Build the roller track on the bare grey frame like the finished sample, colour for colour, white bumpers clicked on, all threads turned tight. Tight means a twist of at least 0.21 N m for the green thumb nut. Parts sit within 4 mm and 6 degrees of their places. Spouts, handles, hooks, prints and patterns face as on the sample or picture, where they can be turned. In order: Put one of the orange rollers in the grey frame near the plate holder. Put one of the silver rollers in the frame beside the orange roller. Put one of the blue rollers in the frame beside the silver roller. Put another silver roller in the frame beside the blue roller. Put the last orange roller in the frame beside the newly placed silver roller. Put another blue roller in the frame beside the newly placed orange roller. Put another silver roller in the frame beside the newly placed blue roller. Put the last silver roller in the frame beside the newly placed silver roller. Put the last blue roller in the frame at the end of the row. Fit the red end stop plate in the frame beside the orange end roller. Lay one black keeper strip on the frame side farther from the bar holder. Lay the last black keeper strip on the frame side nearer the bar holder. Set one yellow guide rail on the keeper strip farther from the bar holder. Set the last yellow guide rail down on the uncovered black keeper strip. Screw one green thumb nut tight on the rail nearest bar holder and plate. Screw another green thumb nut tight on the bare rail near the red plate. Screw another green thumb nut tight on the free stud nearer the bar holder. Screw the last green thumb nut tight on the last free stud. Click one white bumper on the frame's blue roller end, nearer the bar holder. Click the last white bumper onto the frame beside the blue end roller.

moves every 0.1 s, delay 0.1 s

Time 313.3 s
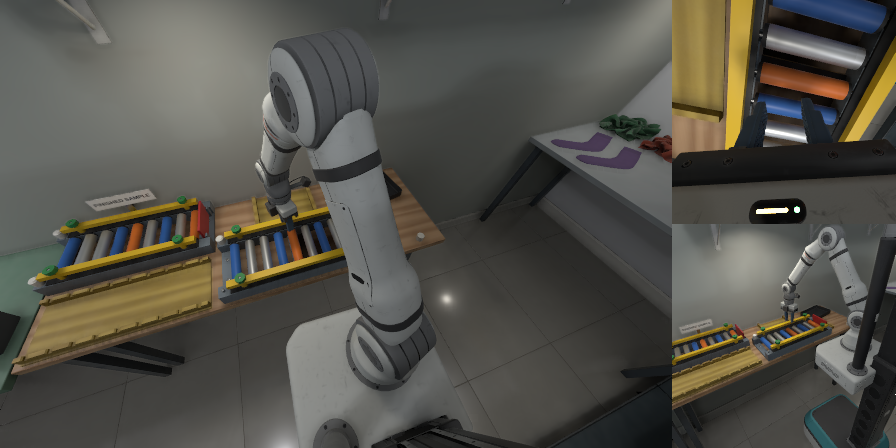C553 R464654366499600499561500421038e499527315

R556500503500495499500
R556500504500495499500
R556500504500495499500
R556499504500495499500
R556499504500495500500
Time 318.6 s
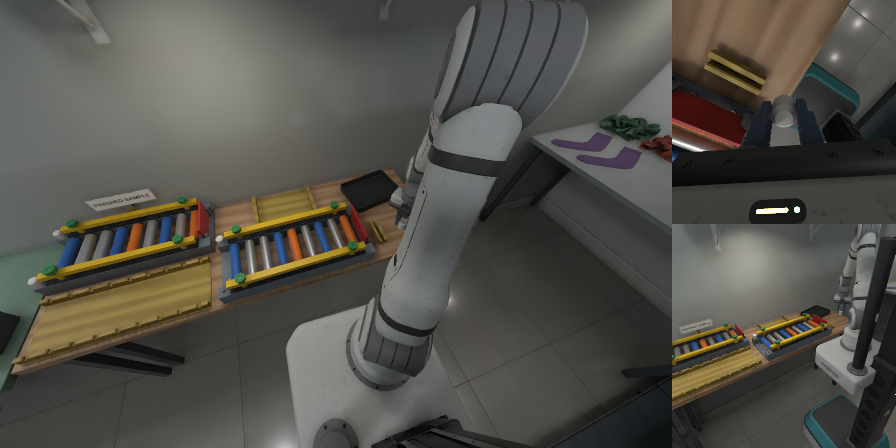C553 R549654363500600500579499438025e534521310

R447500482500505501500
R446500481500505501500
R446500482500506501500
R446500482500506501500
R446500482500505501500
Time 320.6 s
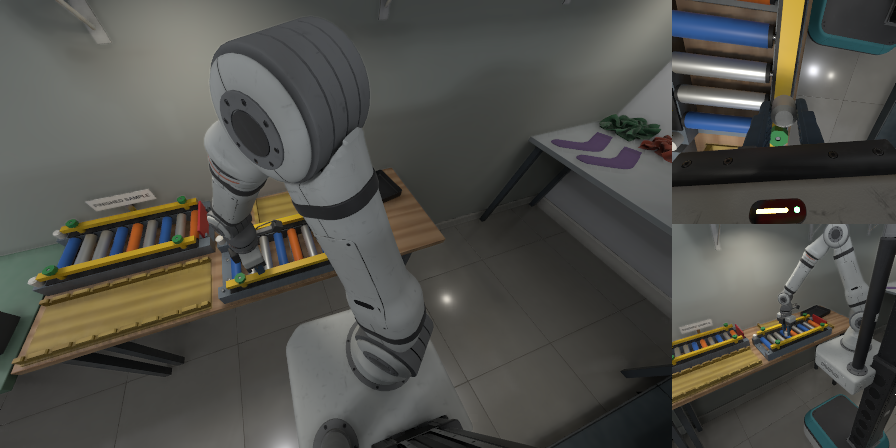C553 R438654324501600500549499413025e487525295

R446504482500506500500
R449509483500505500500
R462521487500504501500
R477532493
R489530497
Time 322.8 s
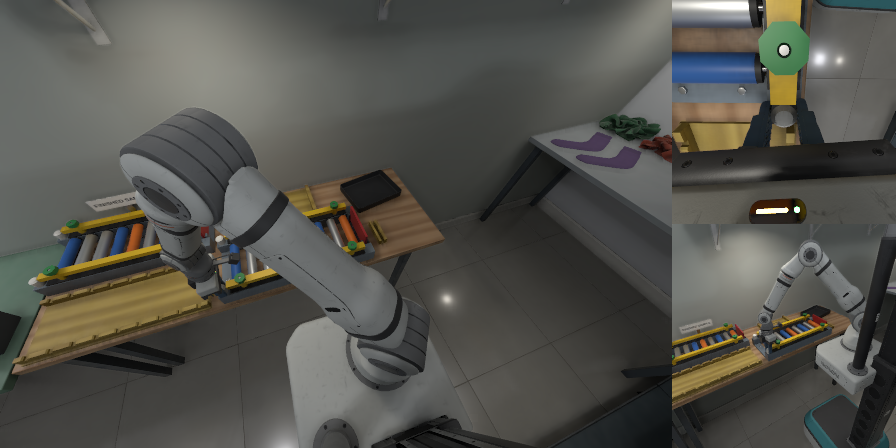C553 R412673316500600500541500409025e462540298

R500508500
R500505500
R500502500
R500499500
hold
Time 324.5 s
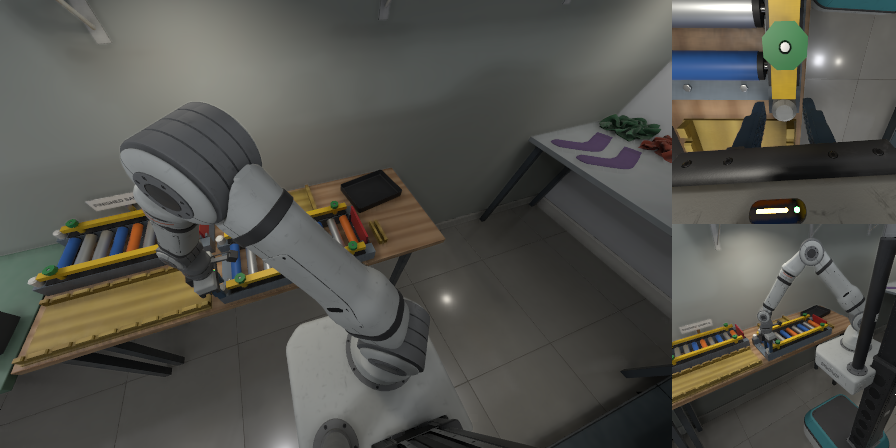C553 R412667316501600500541499409040e466537296

R507457502
R513454504500500500520
R518458506
R520465507
R516476505
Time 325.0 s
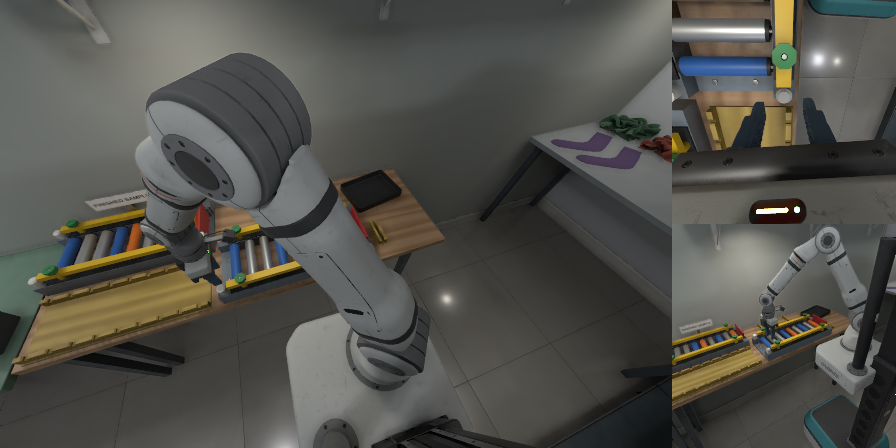C553 R419646318500600500541500409050e483526292

R509485503
R504493501
hold
hold
hold
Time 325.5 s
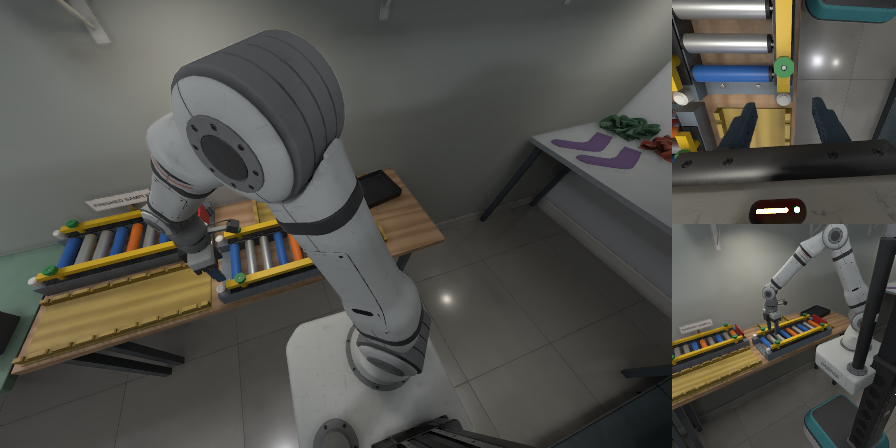C553 R422642319500600500541499409060e486524291

hold
hold
hold
hold
hold
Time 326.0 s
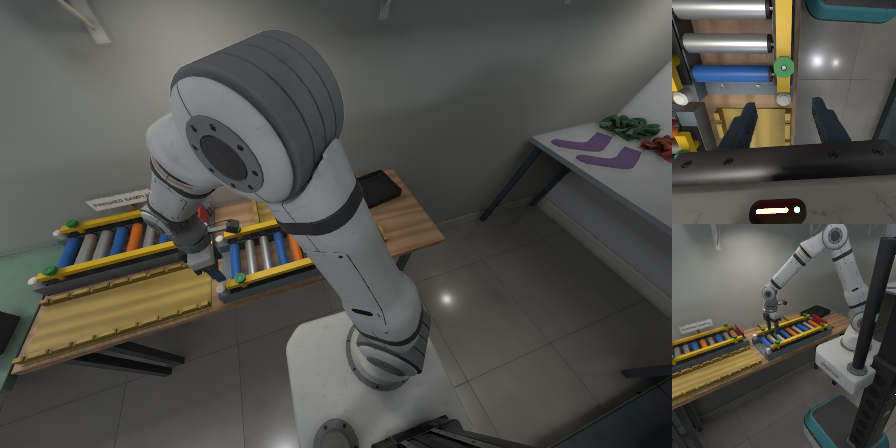C553 R422642319501600500541499409060e486524291

done
